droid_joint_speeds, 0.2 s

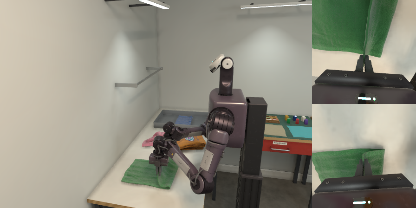R joints 13 21 -46 111 59 -115 -101, 409 -117 886, 5 0 -100, -100 1 -5, 3. L joints 13 18 -42 111 54 -116 -100, 418 117 891, 4 0 -100, -100 0 -4, 4. Torso joints 780. Base. Camera 109 1254 1713, 25 -92 -31, -97 -25 -4

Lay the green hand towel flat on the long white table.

[-0.02, -0.39, 0.43, -0.48, -0.38, 0.00, -0.15, 1.00, 0.06, -0.38, 0.34, -0.54, -0.28, 0.00, -0.17, 0.94, 0.001, 0.000, 0.000, 0.00]
